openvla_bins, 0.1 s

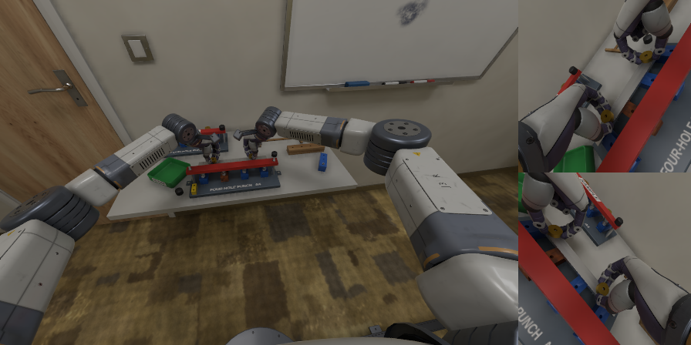R -30 -70 742, 0 73 68, -48 -60 64, 19, tips 16 30 124, 24 63 124, 5 64 125, -10 41 57, -22 42 51. L -188 -53 724, 0 72 69, -30 66 -69, 19, tips 14 -29 124, 24 -64 125, 6 -63 124, -10 -43 56, -22 -42 51. Base. Head -9 44. Camera 516, 0 -72 -69

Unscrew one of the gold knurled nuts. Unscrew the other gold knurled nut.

128 128 128 129 107 109 9 128 129 128 128 128 128 128 127 128 128 128 128 128 128 128 128 128 127 129 107 107 11 128 128 128 128 128 128 128 128 128 128 128 128 128 128 128 128 128 128 128 128
